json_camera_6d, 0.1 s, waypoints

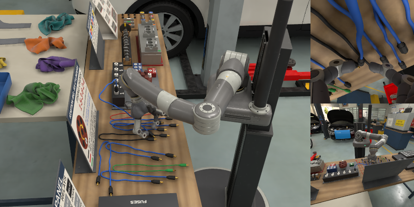R -22 130 1746, 31 84 45, 63 -53 56, 28, tips 0 -27 158, 30 124 157, 0 24 160, -30 125 157. Base. Camera 1171, 3 -80 -60
{"arm": {"position": [-0.022, 0.130, 1.746], "rotation": [-0.712, -0.113, 0.693, 0.631, -0.535, 0.562], "gripper": 0.028, "thumb": [0.000, -0.027, 0.158], "index": [0.030, 0.124, 0.157], "middle": [0.000, 0.024, 0.160], "ring": [-0.030, 0.125, 0.157]}, "base": [0.000, 0.000, 0.000]}

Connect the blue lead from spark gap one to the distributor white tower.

{"arm": {"position": [-0.023, 0.138, 1.754], "rotation": [-0.715, -0.129, 0.687, 0.637, -0.525, 0.564], "gripper": 0.028, "thumb": [0.000, -0.027, 0.158], "index": [0.030, 0.124, 0.157], "middle": [0.000, 0.025, 0.160], "ring": [-0.030, 0.124, 0.157]}, "base": [0.000, 0.000, -0.001]}
